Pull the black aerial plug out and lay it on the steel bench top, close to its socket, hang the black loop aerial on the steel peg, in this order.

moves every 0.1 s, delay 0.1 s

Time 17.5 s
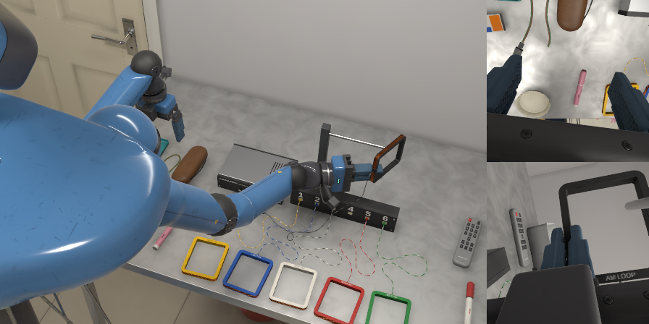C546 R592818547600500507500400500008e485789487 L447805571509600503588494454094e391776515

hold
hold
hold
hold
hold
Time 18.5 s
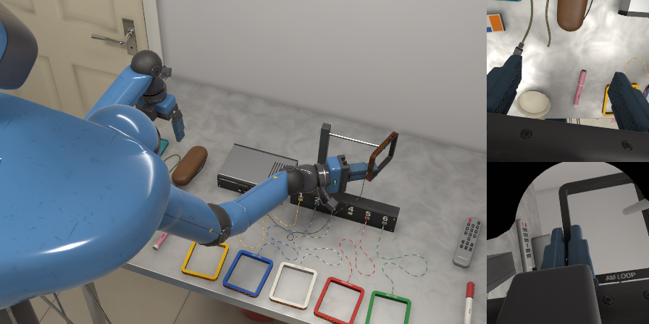C546 R587819551597500523500400500008e479795480 L448806571509600503588494454094e391776515

R482503511500484499500
R483504511500485500500
R485505511500487500500
R487506509501489499500
R491508505
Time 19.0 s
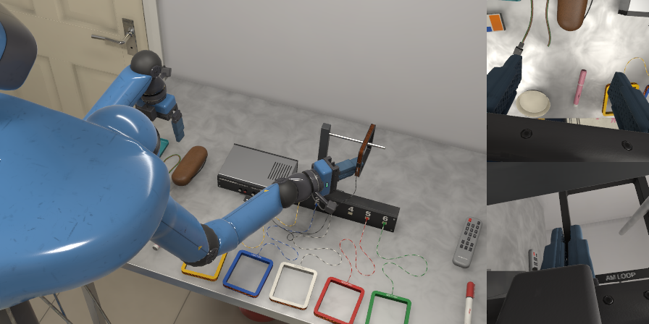C546 R578820556589499546499400500008e475799473 L447805571509600503588494454094e391776515

R495509502500498500500
R498506502
hold
R500501500
hold
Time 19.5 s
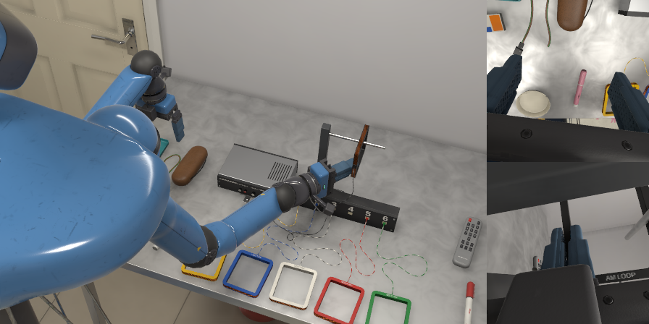C546 R576822557587499549499400500008e474799472 L447805571509600503588494454094e391776515

R500502500500500500526
hold
R500501500
hold
hold
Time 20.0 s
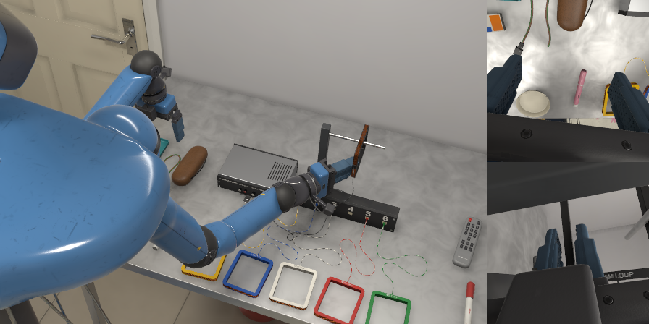C546 R576823557587499549499400500033e474799472 L447805571509600503588494454094e391776515

hold
R498501499
R489502495
R477501490
R466498483
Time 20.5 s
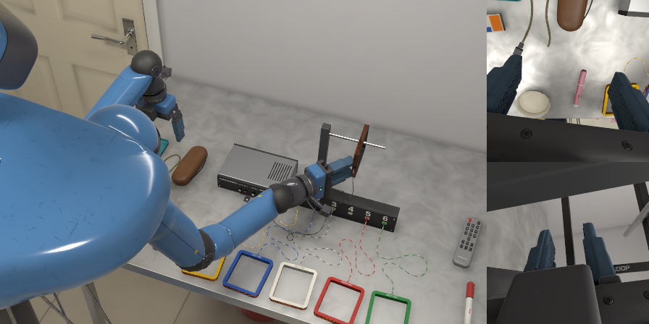C546 R571823555587499549499400500034e469802468 L448806571509600503588494454094e391776515

R460495477
R458493473
R461493474
R476496485
R493499495
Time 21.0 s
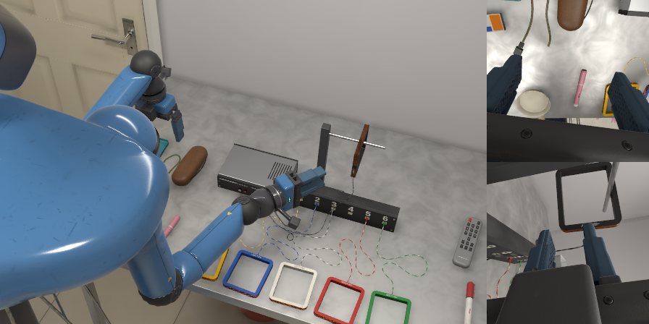C546 R552819543587500549500400500034e455807453 L447805571509600503588494454094e391776515

hold
hold
hold
R500501500
hold
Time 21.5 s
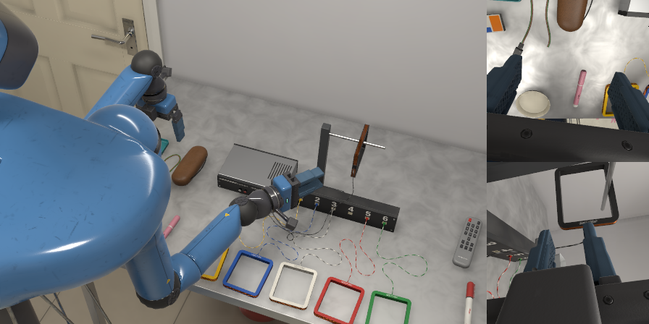C546 R551819543587499549499400500034e453807451 L448806571509600503588494454094e391776515

hold
hold
hold
hold
hold
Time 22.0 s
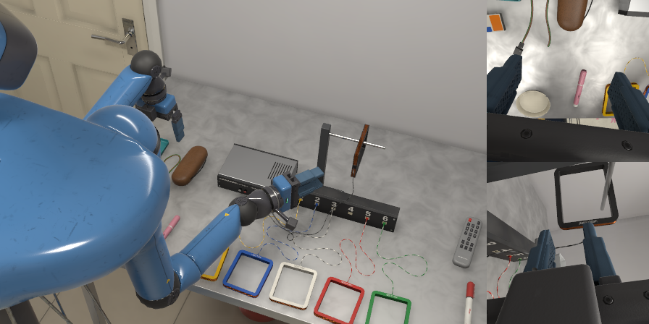C546 R551819543587499549499400500034e453807451 L448805571509600503588494454094e391776515

hold
hold
hold
hold
hold
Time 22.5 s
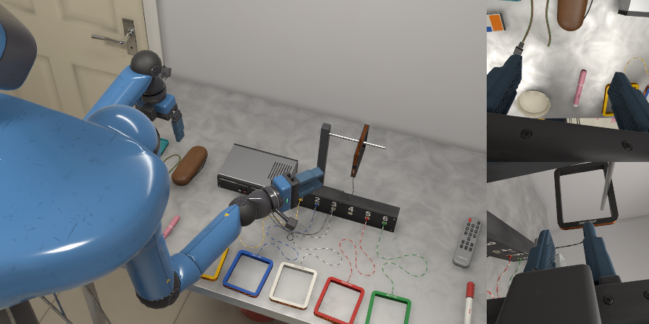C546 R551819543587499549499400500034e453807451 L447805571509600503588494454094e391776515

hold
hold
hold
hold
hold
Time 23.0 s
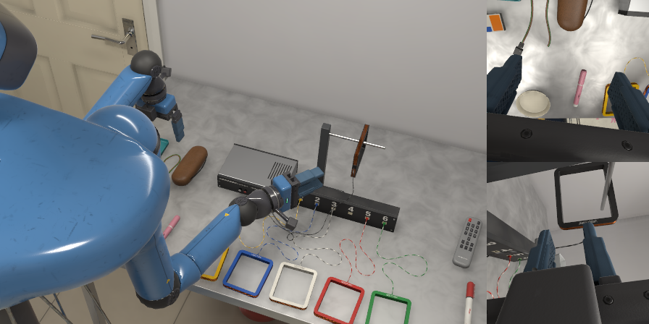C546 R551819543587499549499400500034e453807451 L447805571509600503588494454094e391776515

done
